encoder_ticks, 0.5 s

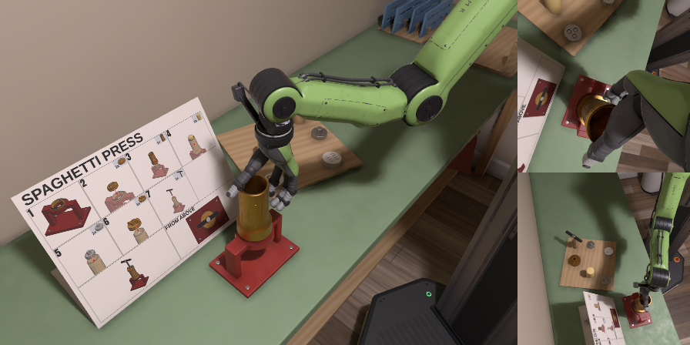R joints 28 -1 81 -109 168, 568 -171 202, 59 13 -80, -78 -16 -60, 93, tips 15 -8 124, 21 100 126, 4 101 125, -12 102 122. Torso joints 899. Base. Camera 756 366 796, -25 -68 -68, -94 35 -1
2365,2041,2975,805,3964,93,15,-8,124,21,100,126,4,101,125,-12,102,122,899,0,0,2048

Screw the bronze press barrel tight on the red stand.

2376,2072,2957,813,3440,93,15,-8,124,22,101,126,3,101,125,-12,102,122,899,0,0,2048
